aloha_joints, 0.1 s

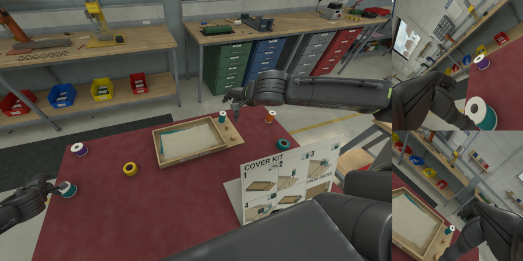R joints 119 77 -120 134 52 -62 68, 472 -268 318, 14 0 -99, 99 0 14, 81, tips 13 -11 103, 18 86 105, 3 90 106, -10 90 102, -23 88 86. L joints 53 76 -92 102 3 -49 107, 497 455 93, 24 13 -96, -84 -47 -27, 72, tips 13 3 105, 18 -82 105, 3 -81 106, -11 -82 103, -24 -82 89. Torso joints 834. Base. Head -18 50. Camera 126 -23 679, 61 -20 -77, -31 -95 0
[0.922, 1.319, -1.603, 1.778, 0.044, -0.858, 1.861, 0.90, 0.013, 0.003, 0.105, 0.018, -0.082, 0.105, 0.003, -0.081, 0.106, -0.011, -0.082, 0.103, -0.024, -0.082, 0.089, 2.074, 1.337, -2.093, 2.337, 0.906, -1.081, 1.187, 1.00, 0.013, -0.011, 0.103, 0.018, 0.086, 0.105, 0.003, 0.090, 0.106, -0.010, 0.090, 0.102, -0.023, 0.088, 0.086, 0.834, 0.000, 0.000, 0.000, -0.313, 0.872]

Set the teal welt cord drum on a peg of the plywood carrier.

[0.859, 1.241, -1.607, 1.687, -0.040, -0.839, 1.941, 0.90, 0.013, 0.003, 0.105, 0.018, -0.082, 0.105, 0.003, -0.081, 0.106, -0.011, -0.082, 0.103, -0.024, -0.082, 0.089, 2.075, 1.338, -2.093, 2.338, 0.906, -1.082, 1.187, 1.00, 0.013, -0.010, 0.103, 0.018, 0.089, 0.104, 0.003, 0.090, 0.106, -0.010, 0.090, 0.102, -0.023, 0.088, 0.086, 0.834, 0.000, 0.000, 0.000, -0.311, 0.873]
